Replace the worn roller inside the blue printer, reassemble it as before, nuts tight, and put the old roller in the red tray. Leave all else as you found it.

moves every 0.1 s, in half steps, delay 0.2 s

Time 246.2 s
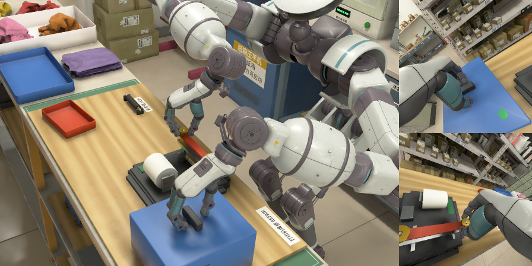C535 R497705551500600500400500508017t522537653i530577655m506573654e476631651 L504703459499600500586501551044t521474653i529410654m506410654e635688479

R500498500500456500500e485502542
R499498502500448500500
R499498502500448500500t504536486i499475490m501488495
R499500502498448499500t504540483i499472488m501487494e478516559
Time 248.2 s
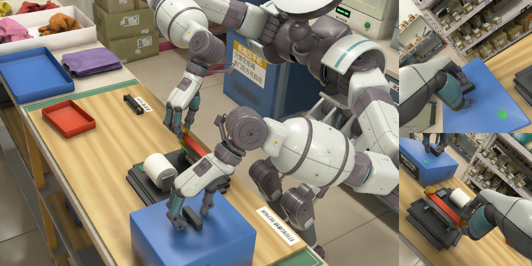C535 R496705552500600500429499429015t517538653i530580655m505566651e467639677 L504703459500600500586500551044t521474653i529410654m506410654e635688479

R504498495502580501500t501499500i500503500m500502499e532458418
R504496495502594501500t503495500i500506499m500510500
R502498494503582502500t505492500i499508499m500517501e535474411
R500500497503562502500t507492501i499505500m501518502
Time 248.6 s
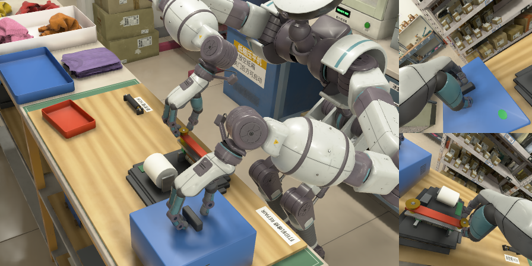C535 R496704551501600499408500462019t516536652i531582655m505569652e471633665 L504702459500600500586501551044t521474653i529410654m506410654e635688479

R499500502500534503500t503497501i500501500m501512502
R500500503502512501500i500498500m501502502
Rt500502500i500497500
hold
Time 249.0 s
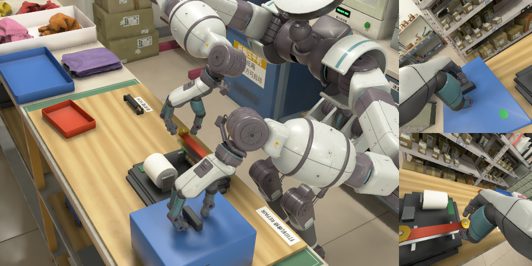C535 R497704551500600499400500507040t522528653i530588655m506589654e476630652 L504703459499600500586500551044t521474653i529410654m506410654e635688479

Rt500503500
R500504497t500504500i500496500m500496500
R500508497t500504500i500494500m500495500
Rt500504500i500494500m500495500
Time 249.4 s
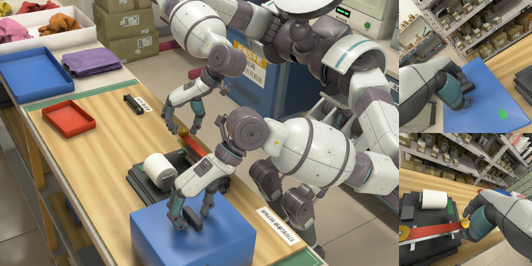C535 R497704551500600500400500507035t522531653i530585655m506586655e477630651 L504703459499600500586501551044t521474653i529410654m506410654e635688479

Rt500504500i500494500m500495500
Ri500494500m500495500
Rt500498500i500499500m500494500
Rm500494500
